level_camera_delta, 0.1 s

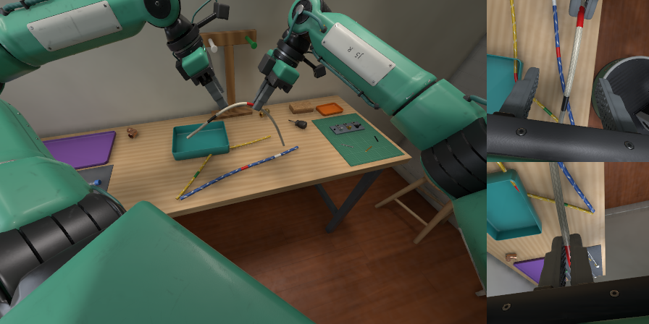R 37 274 464, -48 87 -10, 21 0 -98, 6. L -57 242 449, 42 90 9, 20 0 -98, 60. Camera 1355, 0 73 68, 100 0 0

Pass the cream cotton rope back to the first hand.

R500500500500500500494 L502505500
